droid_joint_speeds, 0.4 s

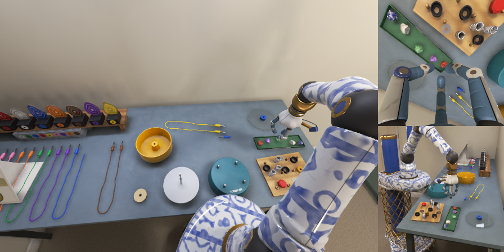R joints 17 37 9 90 -7 55 -130, 562 -90 134, -1 0 -100, -57 82 1, 23, tips 0 -23 145, 15 9 144, -15 9 144. Torso joints 585. Base. Head 19 52. Camera 11 175 753, 58 20 -79, 32 -95 0

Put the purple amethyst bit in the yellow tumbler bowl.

[-0.06, 0.34, 0.08, -0.37, -0.12, 0.06, -0.26, 0.74, 0.000, -0.008, 0.005, 0.015, 0.009, 0.005, -0.015, 0.008, 0.007, 0.000, 0.000, 0.000, 0.000, 0.00, 0.00]
